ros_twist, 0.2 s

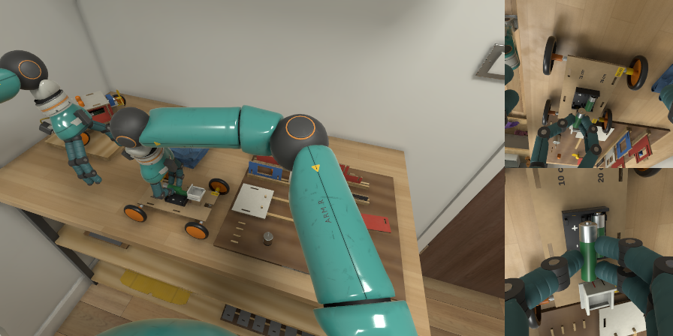R 507 111 103, 25 -7 -97, 93 -26 26, 8, tips 0 -13 145, 12 12 146, -12 12 146. L 535 271 164, -3 -34 -94, 100 -8 0, 120, tips 0 69 145, 12 -68 147, -12 -67 147. Base. Camera 63 -92 621, 71 0 -71, 3 -100 3

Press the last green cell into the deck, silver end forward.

right_twist: {linear: {x: 0.001, y: 0.003, z: -0.081}, angular: {x: -0.02, y: -0.01, z: 0.04}}
right_gripper: {position: 0.000}
right_thumb: {thumb_x: 0.000, thumb_y: 0.000, thumb_z: 0.000}
right_index: {index_x: 0.000, index_y: 0.000, index_z: 0.000}
right_middle: {middle_x: 0.000, middle_y: 0.000, middle_z: 0.000}
left_twist: {linear: {x: 0.000, y: 0.000, z: 0.000}, angular: {x: 0.00, y: 0.00, z: 0.00}}
left_gripper: {position: 0.120}
left_thumb: {thumb_x: 0.000, thumb_y: 0.000, thumb_z: 0.000}
left_index: {index_x: 0.000, index_y: 0.000, index_z: 0.000}
left_middle: {middle_x: 0.000, middle_y: 0.000, middle_z: 0.000}
cmd_vel: {linear: {x: 0.000, y: 0.000}, angular: {z: 0.00}}
